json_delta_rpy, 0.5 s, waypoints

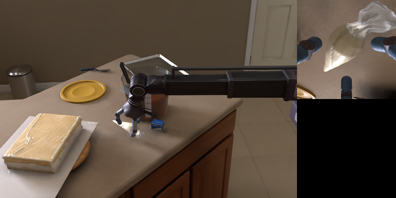R 189 883 40, 27 20 -94, -67 75 -3, 75, tips 0 -46 147, 39 23 146, -39 23 147. Camera -1053 807 904, 86 -1 -51, -3 -100 -4

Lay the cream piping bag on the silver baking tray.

{"arm": {"position": {"x": -0.1, "y": 0.2, "z": -10.2}, "rotation": {"roll": 0.0, "pitch": 0.1, "yaw": 0.0}, "grip": 0.48, "thumb": {"thumb_x": 0.0, "thumb_y": 5.0, "thumb_z": 0.0}, "index": {"index_x": -4.0, "index_y": -3.0, "index_z": 0.0}, "middle": {"middle_x": 4.0, "middle_y": -3.0, "middle_z": 0.0}}}
